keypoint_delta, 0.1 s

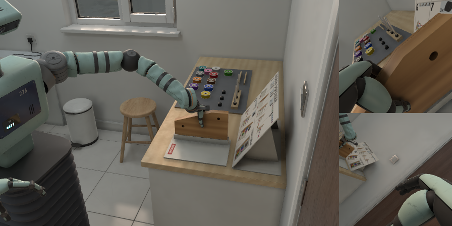R -357 535 527, 46 87 19, 80 -50 33, 81, tips 13 -10 103, 18 89 104, 3 90 105. L 114 775 1220, 19 98 -6, -29 0 -96, 18, tips 13 -22 105, 17 -52 106, 5 -52 105. Base. Camera 875, -2 51 86, 100 5 0

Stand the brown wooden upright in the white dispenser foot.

R499500500t500500500i500500500m500500500 L503501499498502516490502488t504460480i500527487m500514494 B500500500
